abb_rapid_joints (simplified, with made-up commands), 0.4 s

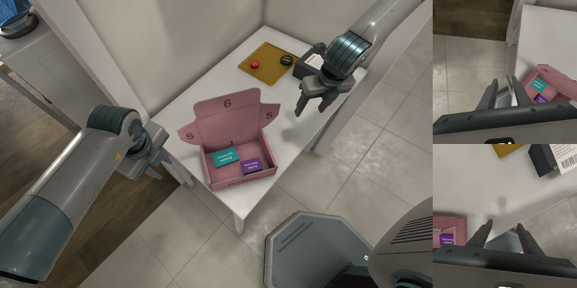R joints 108 35 -117 130 -97 72 -58, 482 -163 920, 12 -5 -99, -46 -89 -1, 70. L joints 116 57 -120 111 -82 73 -106, 578 340 983, 9 -4 -99, 40 -91 8, 40. Torso joints 691. Base. Camera 267 304 1539, 44 -21 -88, -58 -81 -10
T_ROB_R: MoveAbsJ [107.6,35.1,-117.0,130.5,-96.8,71.7,-58.2], v10, fine, tool0;
T_ROB_R: g_MoveTo 69.8;
T_ROB_L: MoveAbsJ [115.9,56.6,-119.5,110.8,-82.2,72.8,-105.8], v10, fine, tool0;
T_ROB_L: g_MoveTo 40.0;
Set_torso [691.2];
Set_base [0.0,0.0,0.0];

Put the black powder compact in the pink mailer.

T_ROB_R: MoveAbsJ [107.0,41.6,-118.7,113.2,-93.0,70.4,-80.5], v300, fine, tool0;
T_ROB_L: MoveAbsJ [115.7,56.6,-119.6,110.8,-82.3,72.7,-105.7], v10, fine, tool0;
Set_torso [692.6];
Set_base [-0.1,0.0,0.0];
